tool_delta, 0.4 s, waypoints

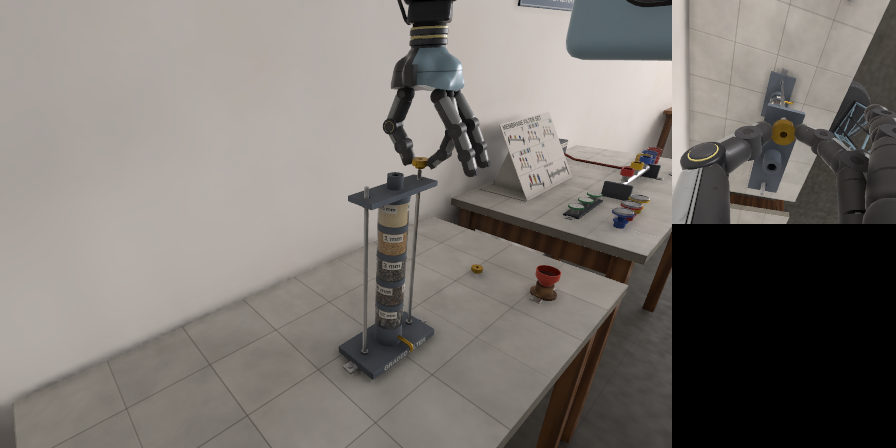R 150 174 669, 1 100 -2, 80 -2 -60, 24, tips 0 -26 175, 30 99 175, 0 22 178, -30 100 175. Base. Camera 568, -1 42 91, 100 2 0

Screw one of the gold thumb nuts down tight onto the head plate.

R500500506500500500485t500508498i500500500m500486495r500500500 B500500500
